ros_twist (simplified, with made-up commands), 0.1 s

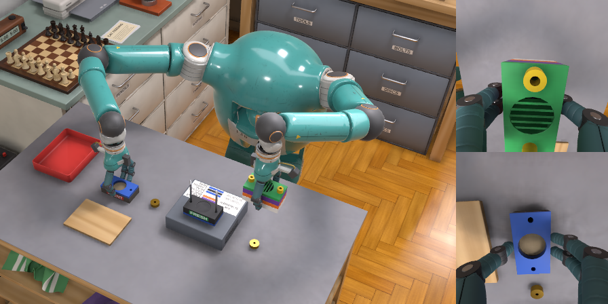R 517 -312 34, 0 0 -100, -99 14 0, 53, tips 0 -35 146, 12 35 147, -12 35 147. L 566 138 199, 0 1 -100, 99 -14 0, 48, tips 0 33 145, 12 -32 147, -12 -32 146. Base. Camera 1637 357 1366, -70 -21 -68, -32 95 3

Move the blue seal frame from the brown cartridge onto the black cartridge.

right_twist: {linear: {x: 0.000, y: 0.000, z: 0.000}, angular: {x: 0.00, y: 0.00, z: 0.00}}
right_gripper: {position: 0.036}
right_thumb: {thumb_x: 0.000, thumb_y: 0.053, thumb_z: -0.010}
right_index: {index_x: 0.000, index_y: -0.033, index_z: -0.010}
right_middle: {middle_x: 0.000, middle_y: -0.043, middle_z: -0.010}
left_twist: {linear: {x: 0.000, y: 0.000, z: 0.000}, angular: {x: 0.00, y: 0.00, z: 0.00}}
left_gripper: {position: 0.033}
left_thumb: {thumb_x: 0.000, thumb_y: 0.000, thumb_z: 0.000}
left_index: {index_x: 0.000, index_y: 0.000, index_z: 0.000}
left_middle: {middle_x: 0.000, middle_y: 0.000, middle_z: 0.000}
cmd_vel: {linear: {x: 0.000, y: 0.000}, angular: {z: 0.00}}
